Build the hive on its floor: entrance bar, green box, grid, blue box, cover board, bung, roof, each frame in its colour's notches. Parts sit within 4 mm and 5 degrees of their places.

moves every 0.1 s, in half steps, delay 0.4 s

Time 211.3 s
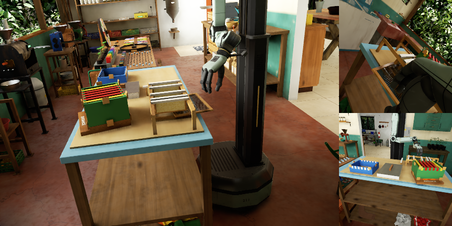C523 R543611569488599492420485441042t519525649i531586650m508586650r487549580e571563681

R493500498507464495500t500501500i500500499m500499500r501500500
R493502498507464495500i500502500m500501500
R493502498507464495500r500500502
R493502498507464497500
R493502498510466498500
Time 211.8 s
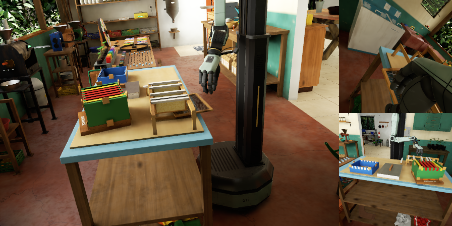C523 R541611568497600495447494415031t520531648i530581650m508582649r486549578e573563683

R494500496510466498500
R494500496508464499500
R493502498508464499500
R494502500510464498500
R495502498510466498500
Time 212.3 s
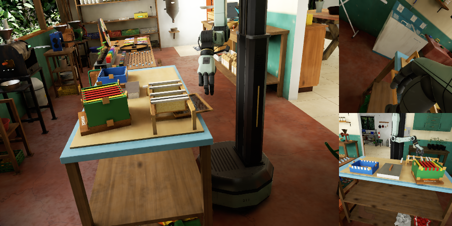C523 R540612568500600503478503402036t520528649i531584650m508584649r486549580e573563678

R495502498509466501500
R495502498509464501500
R495500498509464501500
R495500498510466503500
R496502500508466504500
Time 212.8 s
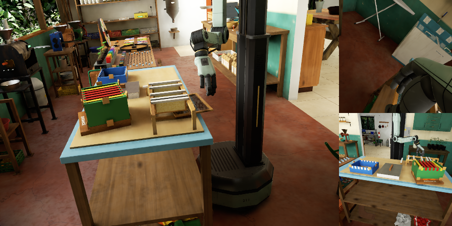C523 R538612568498599511512511401036t520528649i531584650m508584650r486549580e569563668

R497502497508464504500
R497502497508464504500
R497500499508466504500
R496500500508466505500
R496502500507466506500
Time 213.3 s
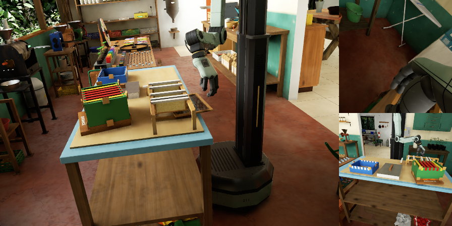C523 R537613568491598517544519412036t520528649i531584650m508584650r486549580e564562659

R496502500507464506500
R497502499507464506500
R497502499507466506500
R496502501505466507500
R496500501505464507500
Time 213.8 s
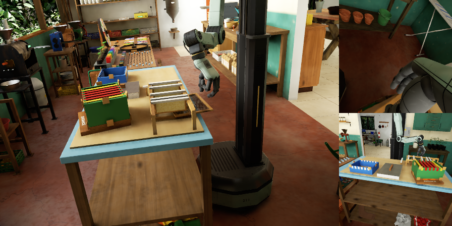C523 R535613567480596519569527433036t520528649i531584650m508584650r486549580e560560650

R498500501505464507500
R497502499504466509500
R496502501502466510500
R496502501501464508500
R497502503503464507500
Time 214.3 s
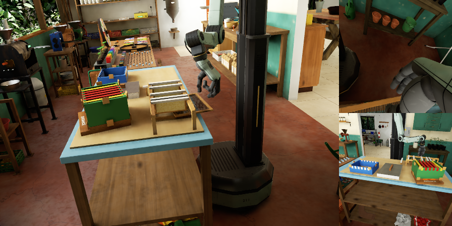C523 R534614567468594514585535462036t520528649i531584650m508584650r486549580e558559644

R495502504501466508500
R496502501501466508500
R496502501501466508500
R496502501501470508500
R497502503500476506500
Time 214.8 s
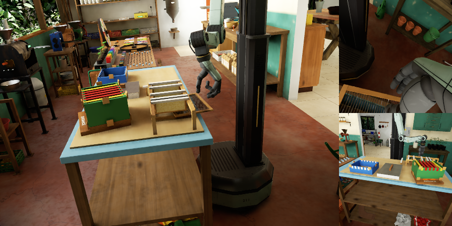C523 R532614567457590503590543493036t520528649i531584650m508584650r486549580e559558642

R497500503500484504500
R498500501499492503500
hold
hold
hold
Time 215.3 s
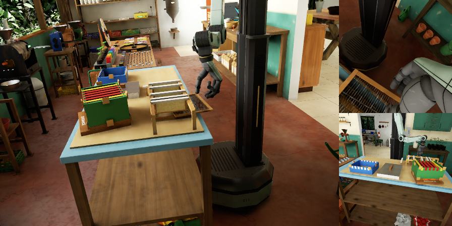C523 R531615567452587491585549517036t520528649i531584650m508584650r486549580e561559643

R498512501
R496526501
R496532501
R500530500
R500528500
R500526500
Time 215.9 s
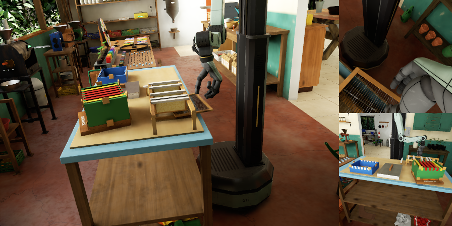C523 R531615567451587489585550519036t520528649i531584650m508584649r486549580e561559643

R493516498
R489504498
R486500497
R486498497
R491492499500500504500
